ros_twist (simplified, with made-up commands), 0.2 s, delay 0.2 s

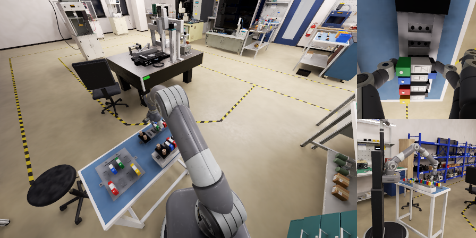R 680 236 66, 4 3 -100, 78 62 5, 68, tips 0 -47 175, 30 102 174, 0 45 178, -30 100 174. Base. Camera 20 145 809, 69 -10 -72, -14 -99 0

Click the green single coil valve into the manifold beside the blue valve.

twist: {linear: {x: 0.000, y: 0.002, z: -0.040}, angular: {x: 0.00, y: 0.00, z: 0.00}}
gripper: {position: 0.053}
thumb: {thumb_x: 0.000, thumb_y: 0.000, thumb_z: 0.000}
index: {index_x: 0.000, index_y: 0.000, index_z: 0.000}
middle: {middle_x: 0.000, middle_y: 0.000, middle_z: 0.000}
ring: {ring_x: 0.000, ring_y: 0.000, ring_z: 0.000}
cmd_vel: {linear: {x: 0.000, y: 0.000}, angular: {z: 0.00}}
